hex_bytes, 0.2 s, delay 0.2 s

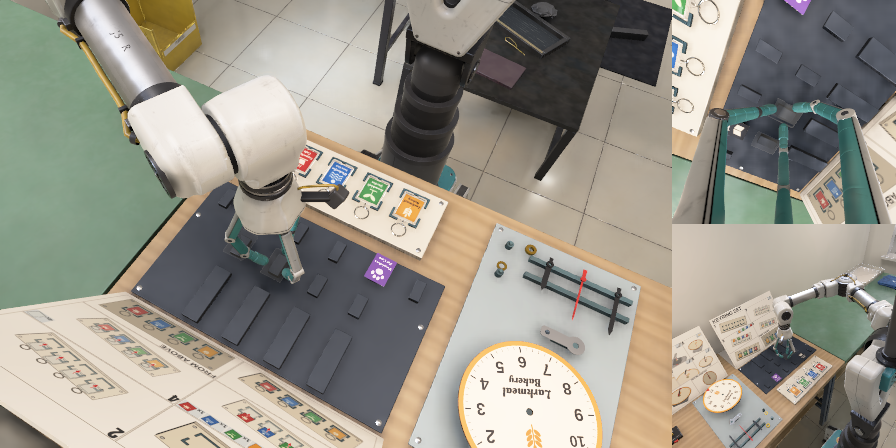R -61 623 295, 0 100 0, -47 0 -88, 29, tips 0 -20 198, 20 10 199, -19 9 199. Camera 644, 3 87 50, 100 -4 0

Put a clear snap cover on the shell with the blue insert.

8027FD7C9800800800EB3800800800800800800800800800
